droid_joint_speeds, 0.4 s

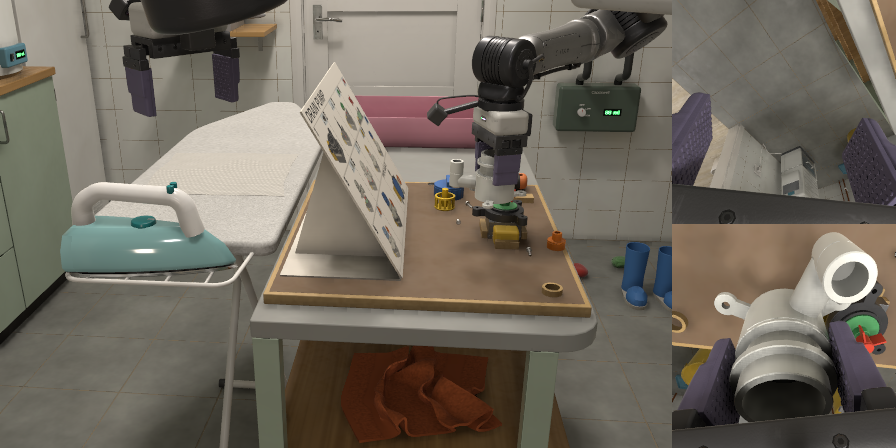R joints 49 26 -93 117 -132 88 30, 313 -46 162, 0 0 -100, 89 -46 0, 61. L joints -7 78 2 121 77 -92 30, 360 466 351, 0 0 -100, 0 -100 0, 94. Torso joints 600. Base. Camera -378 854 523, 72 -59 -38, -64 -77 -1

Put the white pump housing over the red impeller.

[-0.20, 0.25, 0.32, 0.03, -0.03, 0.05, 1.05, 0.46, 0.00, 0.00, 0.00, 0.00, 0.01, 0.00, 0.00, 0.00, -0.002, 0.000, 0.000, 0.000]
